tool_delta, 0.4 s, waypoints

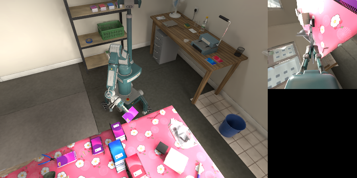R -51 1045 661, 70 46 -55, -35 89 29, 4. Base. Camera 1990, 0 76 65, 100 -1 0

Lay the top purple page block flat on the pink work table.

R500500500500500500496 B485528523
